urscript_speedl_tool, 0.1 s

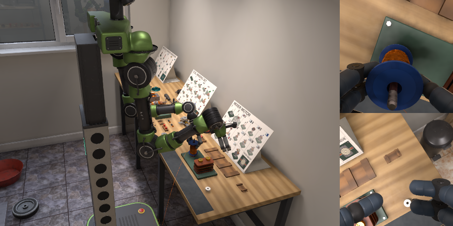R 302 790 1159, 42 91 2, -8 5 -100, 28, tips 0 -23 129, 12 22 131, -12 22 130. L 174 975 1446, -1 100 3, 60 3 -80, 36, tips 0 27 145, 12 -27 146, -12 -26 147. Base. Camera 1074, 1 47 88, 100 -3 0

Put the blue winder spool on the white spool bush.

speedl(in_tool([0.000, 0.000, 0.000, 0.00, 0.00, 0.00]), a=5) # right
rq_move(198) # right
set_thumb([0.000, 0.000, 0.000]) # right
set_index([0.000, 0.000, 0.000]) # right
set_middle([0.000, 0.000, 0.000]) # right
speedl(in_tool([-0.001, -0.008, 0.024, 0.00, 0.00, 0.00]), a=5) # left
rq_move(212) # left
set_thumb([0.000, 0.000, 0.000]) # left
set_index([0.000, 0.000, 0.000]) # left
set_middle([0.000, 0.000, 0.000]) # left
set_base([0.000, 0.000, 0.00])
